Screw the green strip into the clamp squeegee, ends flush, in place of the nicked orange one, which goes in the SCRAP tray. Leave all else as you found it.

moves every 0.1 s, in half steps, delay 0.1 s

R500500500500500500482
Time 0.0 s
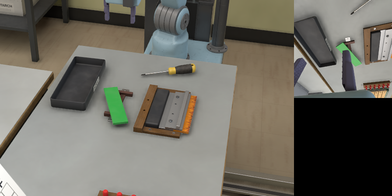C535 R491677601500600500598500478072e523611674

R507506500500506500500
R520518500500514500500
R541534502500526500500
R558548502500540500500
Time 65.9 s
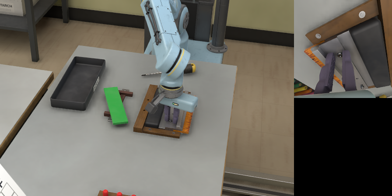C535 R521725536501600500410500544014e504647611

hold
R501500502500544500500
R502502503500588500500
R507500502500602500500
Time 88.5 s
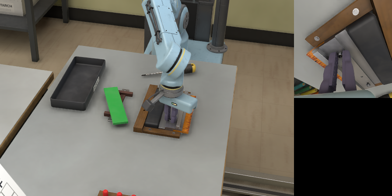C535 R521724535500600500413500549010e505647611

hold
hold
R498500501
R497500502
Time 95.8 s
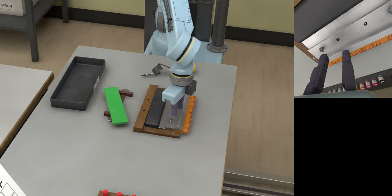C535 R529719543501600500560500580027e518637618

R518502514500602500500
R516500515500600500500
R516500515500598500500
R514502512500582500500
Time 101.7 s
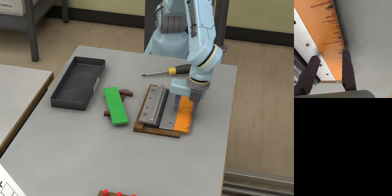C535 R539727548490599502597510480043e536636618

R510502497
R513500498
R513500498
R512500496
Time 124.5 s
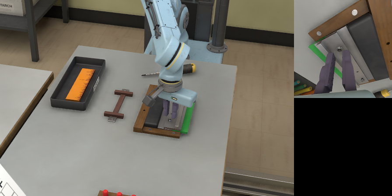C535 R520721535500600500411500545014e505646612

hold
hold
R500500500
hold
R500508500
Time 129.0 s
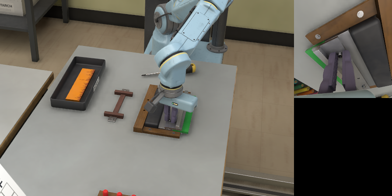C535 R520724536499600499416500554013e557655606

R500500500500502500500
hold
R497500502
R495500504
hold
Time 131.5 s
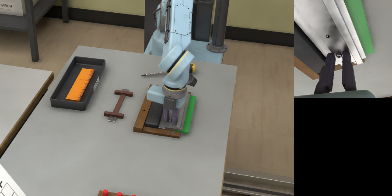C535 R523724534501600500595499468014e528644610

R500500507498388501500
R498500507500388500500
R496500505500386500500
R496500505500388500500
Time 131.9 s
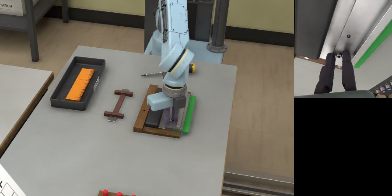C535 R523724536500600500586500551014e521643612

R496500505500392500500
R494500505500392500500
R494500502500392500500
R493500500500392500500
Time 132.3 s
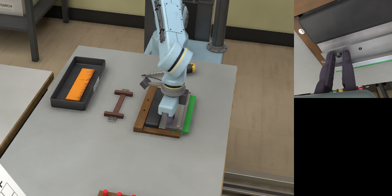C535 R522724537500600500521500598014e515643612

R493502498500392500500
R493502498500394500500
R495500496500394500500
R495498496500396500500
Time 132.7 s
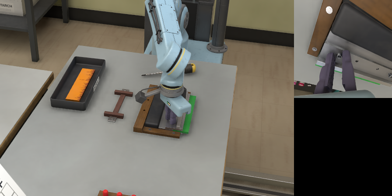C535 R521724536500600500436500577014e507645612

R496500495500412500500
R500500497500452500500
R503500498500486500494
hold
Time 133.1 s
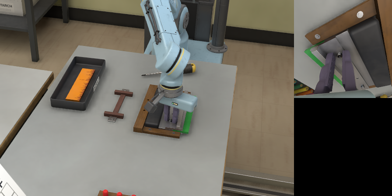C535 R521724536500600500411500545014e504647612

hold
hold
R501500502500516500500
R501500502500556500500
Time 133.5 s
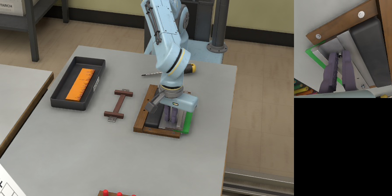C535 R521724535500600500411500546009e505647611

R502500503500590500500
R504500502500602500500
R504500502500606500500
R504500502500606500500
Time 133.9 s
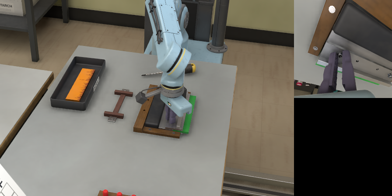C535 R521724536500600500458500591009e509645612

R506500501500610500500
R504500499500608500500
R504500499500608500500
R503500498500608500500
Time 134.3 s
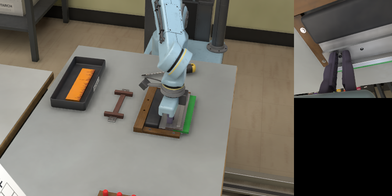C535 R522724536501600500537499593009e515643612

R503500498500610500500
R502500496500610500500
R502500496500610500500
R499500496501610502500
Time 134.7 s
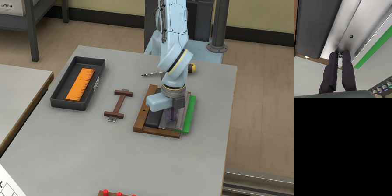C535 R523724535501600500594499535009e521643612

R499500496501612502500
R499500496500614500500
R499500496500614500500
R498500497500614500500
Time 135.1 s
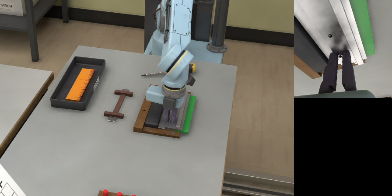C535 R523724534500600500588500453009e528643611

R496500498500616500500
R496500498500614500500
R496500498500614500500
R496500501500614500500
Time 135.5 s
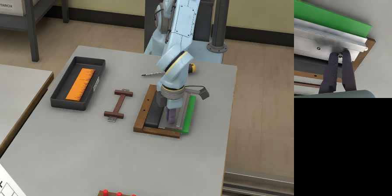C535 R522724534500600500510500401009e537645609

R496500501500614500500
R497500502500614500500
R497500502499614498500
R495500504499616498500
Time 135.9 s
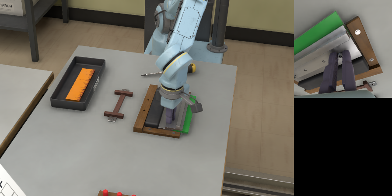C535 R521724534499600500439499421009e542647609

R496500505500614500500
R499500506500614500500
R499500506500614500500
R501500504500614500500
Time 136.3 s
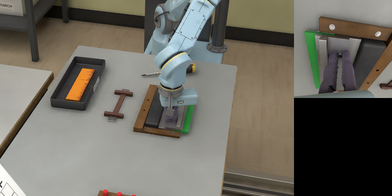C535 R520724535499600500400499495009e550650608

R501500504500616500500
R502500503500586500505
R500500500500542500500
R500502500500510500500
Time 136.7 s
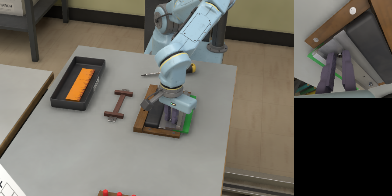C535 R521724536499600500422500562015e558655606

hold
R498500501
R497500502
R497500502
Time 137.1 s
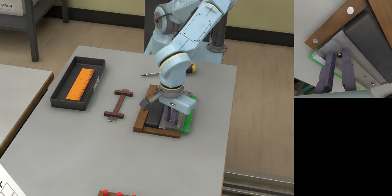C535 R520724536499600500423500563014e558655606

R498500501
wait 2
R499500498500452500500
R499500496500404500500
R500498493500386500500
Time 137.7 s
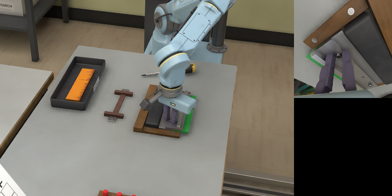C535 R520725536499600500415499552014e557654606

R501500492500384500500
R501500492500384500500
R501500494500388500500
R504498495500386500500
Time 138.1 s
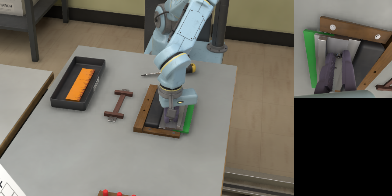C535 R520725534499600500405499469014e548650608

R505498496500388500500
R506500495500386500500
R508500497500386500500
R507500500500386500500
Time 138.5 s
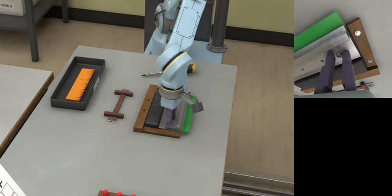C535 R521725533500600499462499407014e540646609

R507500502500384500500
R506502501501388502500
R507500502501386502500
R505498504500384500500
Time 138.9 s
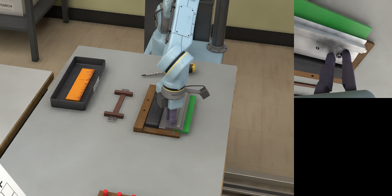C535 R523725533500600500546500411014e533645610

R502500506500386500500
R502500506500388500500
R503500508500386500500
R500500507500386500500
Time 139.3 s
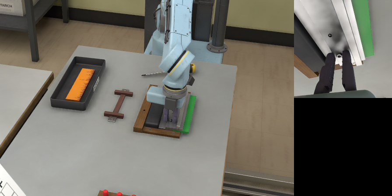C535 R524725534500600500597500477014e526643611

R498500507500392500500
R496500505500394500500
R496500505500390500500
R496500505500392500500
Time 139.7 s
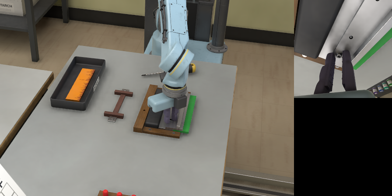C535 R523725536501600500581500558014e519643612

R494500505500390500500
R492500503500390500500
R493502500500390500500
R494502499500394500500
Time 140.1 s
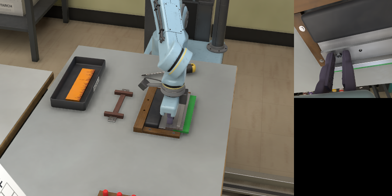C535 R522724537500600500512500599014e513643612

R493500498500394500500
R495498496500398500500
R495500496500396500500
R496502495500408500500
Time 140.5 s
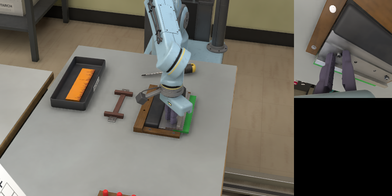C535 R521724536500600500430500572014e506646612

R499500496500446500500
R503498498500484500494
hold
hold
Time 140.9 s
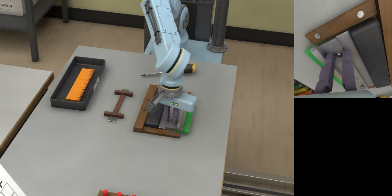C535 R521724536500600500410500544013e504647612

hold
R500502500500514500500
R501502502500552500500
R504502502500588500500
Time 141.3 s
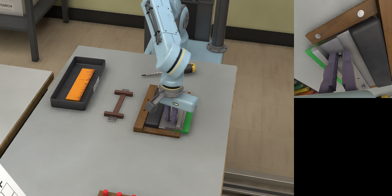C535 R521724536500600500412500548009e505647612

R504502502500602500500
R504502502500604500500
R503502500500604500500
R504502499500608500500
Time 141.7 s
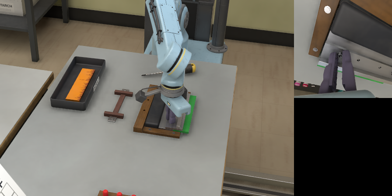C535 R522724536500600500465500594009e510645612

R504502499500608500500
R504502499500610500500
R503502498500608500500
R503502498500608500500
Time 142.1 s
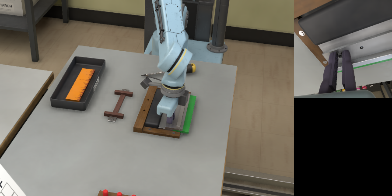C535 R523725536501600500545500589009e516643612

R502502496501608502500
R502502496501610502500
R499502496500610500500
R499502496500612500500
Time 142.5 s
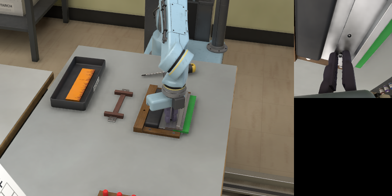C535 R523725535500600500596500527009e523643611

R499502496500612500500
R499502496500614500500
R498502497500614500500
R496502498502614499500
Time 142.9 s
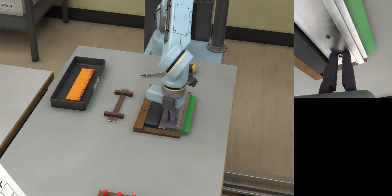C535 R523725534500600499583500445009e529643611

R496502498502612499500
R496502498500614500500
R494502499500616500500
R496502501500614500500
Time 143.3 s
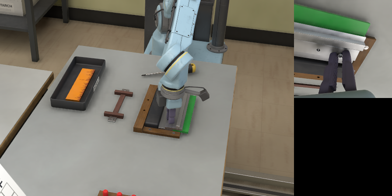C535 R522725534500600500512500401009e536645609

R496502501500616500500
R497502502500616500500
R497502502500614500500
R498502504500614500500
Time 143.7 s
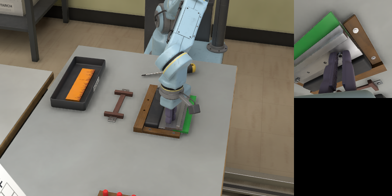C535 R521725534499600500425499434009e546648608

R498502504500614500500
R498502504500614500500
R499502506500616500500
R501502504500614500500
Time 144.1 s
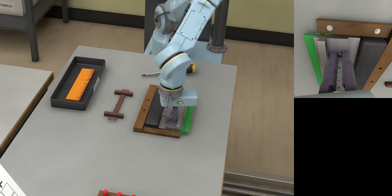C535 R520724535500600500400500504009e552651607

R501502504498594501505
R501502502498548501500
R500502500500512500500
hold
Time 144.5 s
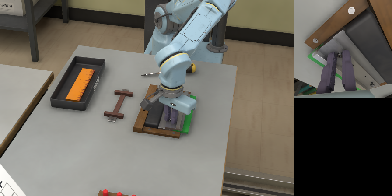C535 R521724536499600499422500563015e558656606

R498500501
R497500502
R497500502
hold
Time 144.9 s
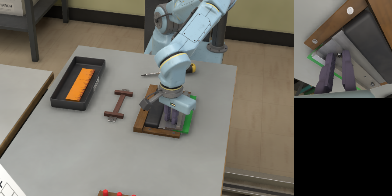C535 R520725536499600500422500563014e558655606

hold
R499500498500452500500
R498498494500404500500
R498498494500388500500
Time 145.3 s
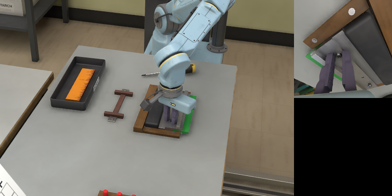C535 R520725536499600500410500543014e554653607

R500498493500384500500
R500498493500384500500
R502500493500386500500
R505500494500386500500
